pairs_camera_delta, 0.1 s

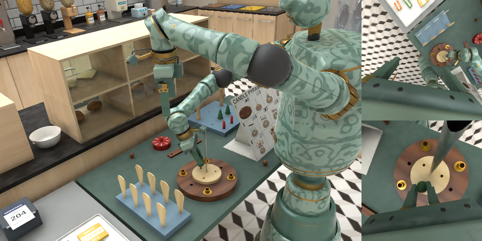R 79 161 1290, 47 80 37, -14 48 -87, 24. L -33 -52 882, 7 87 48, 9 -48 87, 110. Base. Camera 853, -7 -88 -48

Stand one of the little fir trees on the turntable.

R: position x=+1 y=+8 z=+5 grip=-24 | L: position x=+0 y=+0 z=+0 | base forward=+0 left=+0 turn_left=+0.0
